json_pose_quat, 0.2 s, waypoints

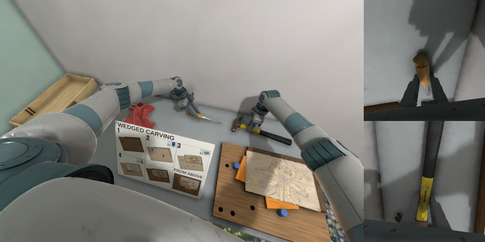R 739 -141 12, 0 0 -100, -100 2 0, 27. L 707 179 19, 4 -57 -82, 100 8 0, 27. Base. Camera 125 31 765, 54 24 -81, 41 -91 0
{"right": {"position": [0.739, -0.141, 0.012], "rotation": [0.001, 0.701, -0.713, 0.000], "gripper": 0.027}, "left": {"position": [0.707, 0.179, 0.019], "rotation": [0.221, 0.647, 0.700, -0.205], "gripper": 0.027}, "base": [0.000, 0.000, 0.000]}

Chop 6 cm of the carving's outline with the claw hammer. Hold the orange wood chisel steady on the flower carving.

{"right": {"position": [0.740, -0.140, 0.023], "gripper": 0.017}, "left": {"position": [0.708, 0.179, 0.033], "rotation": [0.221, 0.647, 0.701, -0.204], "gripper": 0.000}}
